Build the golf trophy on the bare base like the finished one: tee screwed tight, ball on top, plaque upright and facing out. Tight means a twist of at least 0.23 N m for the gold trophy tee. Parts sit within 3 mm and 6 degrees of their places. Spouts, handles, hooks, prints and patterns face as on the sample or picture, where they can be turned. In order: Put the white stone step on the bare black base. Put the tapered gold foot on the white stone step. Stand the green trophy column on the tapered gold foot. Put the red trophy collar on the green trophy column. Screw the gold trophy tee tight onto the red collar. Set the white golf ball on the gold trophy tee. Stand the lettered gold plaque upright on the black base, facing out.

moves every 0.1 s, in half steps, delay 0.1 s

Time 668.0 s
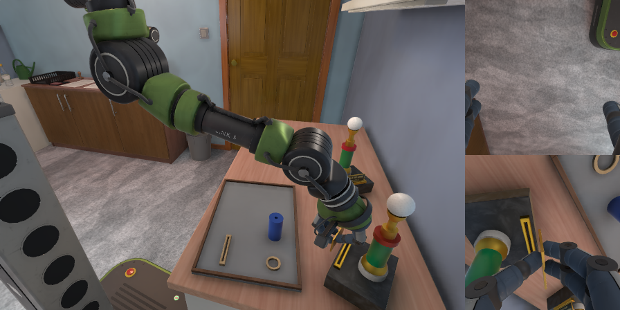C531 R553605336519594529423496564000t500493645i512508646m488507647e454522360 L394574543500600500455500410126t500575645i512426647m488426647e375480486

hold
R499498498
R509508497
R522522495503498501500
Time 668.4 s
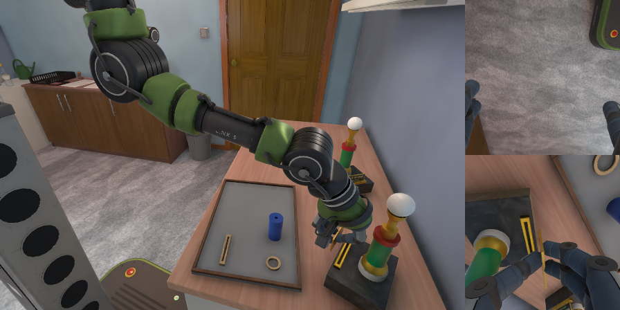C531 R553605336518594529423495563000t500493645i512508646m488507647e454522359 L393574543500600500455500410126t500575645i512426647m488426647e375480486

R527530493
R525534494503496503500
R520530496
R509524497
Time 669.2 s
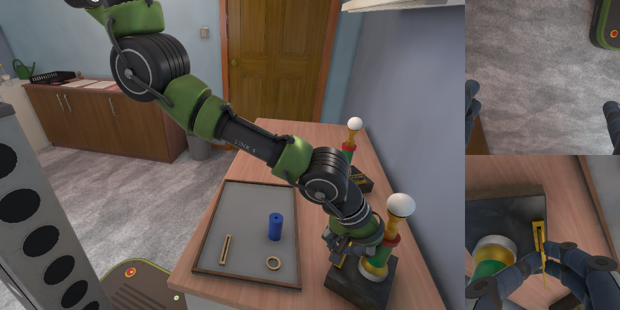C531 R559614335516594531422493562000t500493645i512508646m488507647e464520356 L393574543500600500455500410126t500575645i512426647m488426647e375480486

hold
hold
R499502498
R499506498
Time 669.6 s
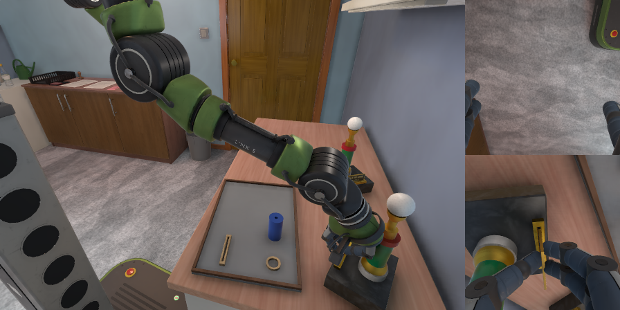C531 R559614335516594531422493562000t500493645i512508646m488507646e465520356 L393574543500600500455500410126t500575645i512426647m488426647e375480486

R499508498
R499510498500502500500
R499510498
R497510499
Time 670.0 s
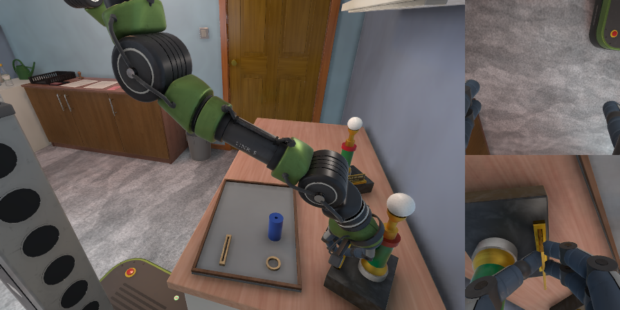C531 R559615335516594531422493562000t500493645i512508646m488507646e466520355 L393574543500600500455500410126t500575645i512426647m488426647e375480486

R497508499
hold
R497500499
hold
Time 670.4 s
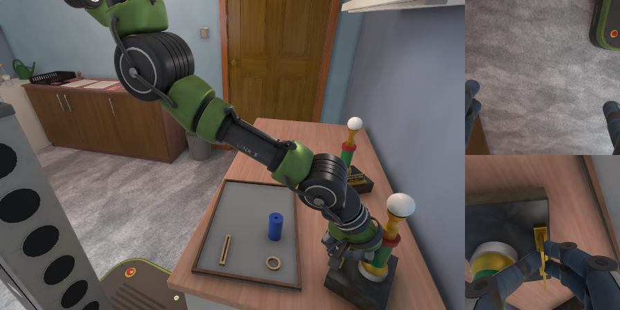C531 R559617335516594531422493562000t500493645i512508646m488507646e467520355 L393574543500600500455500410126t500575645i512426647m488426647e375480486

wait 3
R497498499
hold
hold
Rt500507497i500494498m500493497
Rt500501500i500499500m500499500
Rt500499500i500501500m500501500
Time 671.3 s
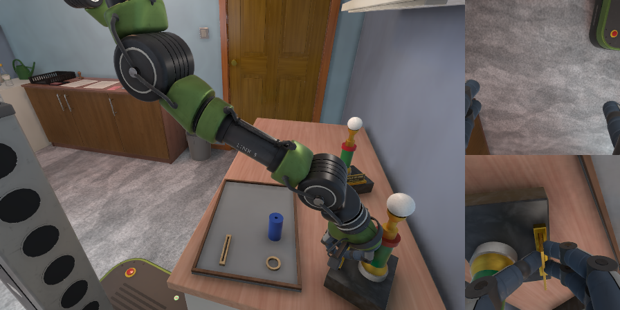C531 R559617335516594531422493562000t500492645i512508646m488508647e466520355 L393574543500600500455500410126t500575645i512426647m488426647e375480486

Rt500498500i500502500m500502500
Rt500497499i500503499m500503499
Rt500494500i500506500m500506500
Rt500494500i500505500m500505500
hold
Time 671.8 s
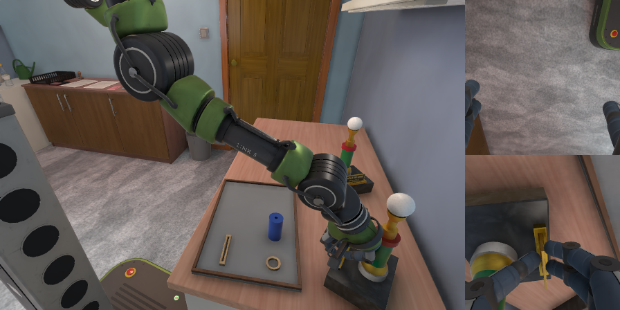C531 R559617335516594531422493562008t500487645i512513646m488512646e466520355 L393574543500600500455500410126t500575645i512426647m488426647e375480486

hold
hold
R497492499
R494476496
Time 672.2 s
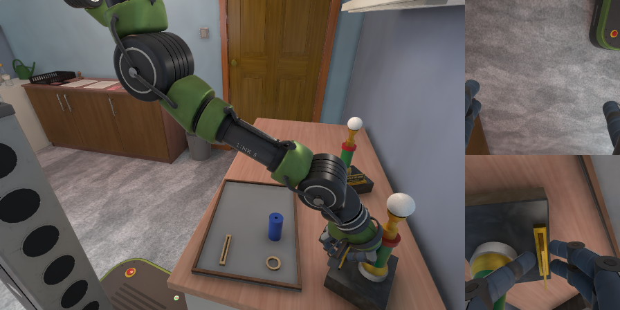C531 R559617335516594531422493562014t500484645i512515646m488515647e466520355 L393574543500600500455500410126t500575645i512426647m488426647e375480486

R492458494t500493500i500507500m500507500
R485446494t500487500i500513500m500513500
R473438501
R452430514m500508500
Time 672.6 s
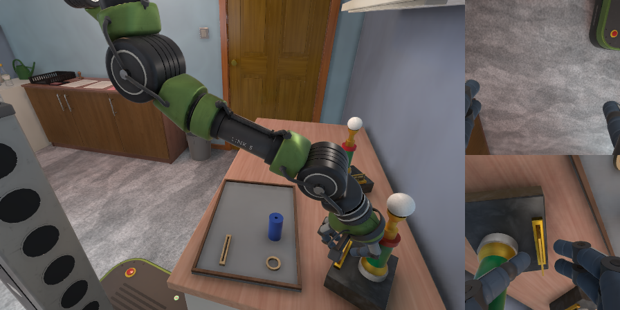C531 R557608335517594531422493562034t500474645i512525646m488524647e460521357 L394574543500600500455500410126t500575645i512426647m488426647e375480486

R434424524
R423418530
R425422529
R437434525
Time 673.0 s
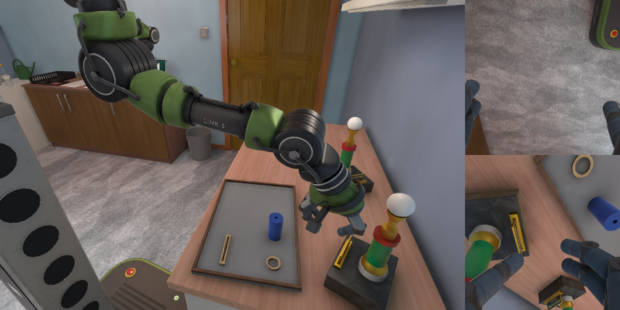C531 R545594339517594530422494563039t500471645i512528646m488528647e443522364 L393574543500600500455500410126t500575645i512426647m488426647e375480486

R455454517
R475476508
hold
hold
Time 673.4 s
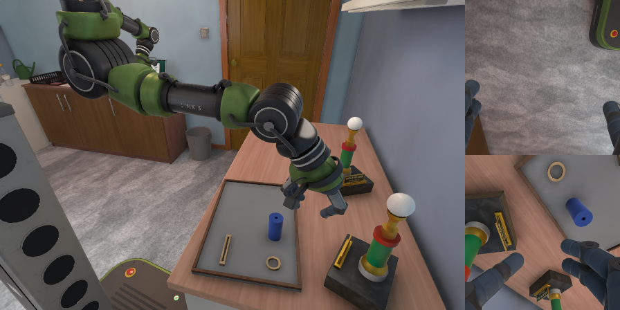C531 R539588342517594531422493562040t500471645i512528646m488528647e437522366 L393574543500600500455500410126t500575645i512426647m488426647e375480486

hold
hold
hold
hold
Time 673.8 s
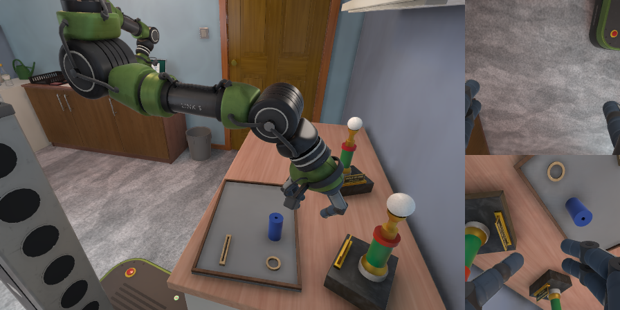C531 R539588342516594531422493562040t500471645i512528646m488528647e437522366 L393574543500600500455500410126t500575645i512426647m488426647e375480486

hold
hold
hold
hold
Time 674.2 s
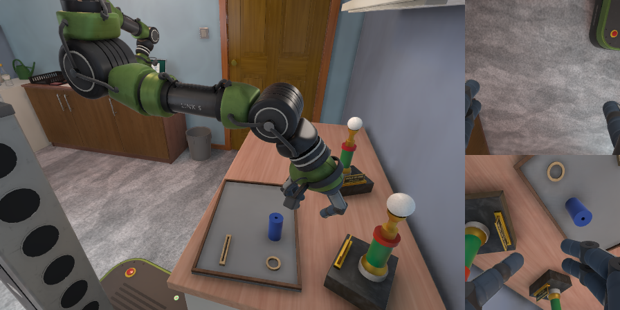C531 R539588342516594531422493562040t500471645i512528646m488528647e437522366 L393574543500600500455500410126t500575645i512426647m488426647e375480486

hold
hold
hold
hold
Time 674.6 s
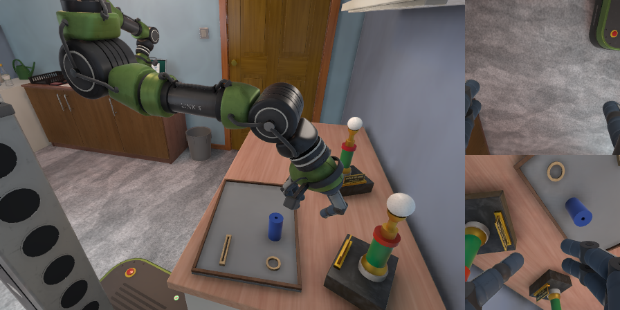C531 R539588342516594531422493562040t500471645i512528646m488528647e437522366 L393574543500600500455500410126t500575645i512426647m488426647e375480486

done
